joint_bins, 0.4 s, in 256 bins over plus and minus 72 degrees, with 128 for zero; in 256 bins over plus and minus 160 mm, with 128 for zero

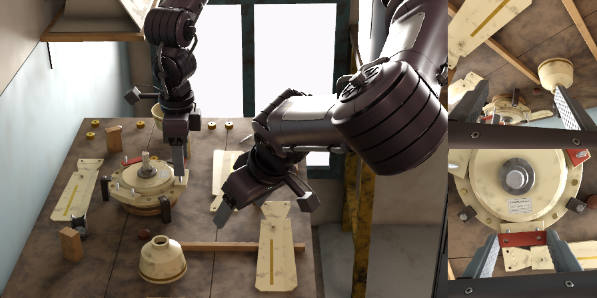R joints 86 23 -115 88 -63 -3 -25, 470 -93 93, 0 0 -100, 1 -100 0, 57. L joints 84 74 -125 137 -26 -31 83, 340 150 147, 35 -35 -87, 70 71 0, 80. Torso joints 834. Base. Camera 286 1169 861, 7 -86 -50, -100 -6 -3

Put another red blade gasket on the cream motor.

126 127 127 126 130 127 127 107 128 128 128 128 128 128 128 185 128 128 128 128
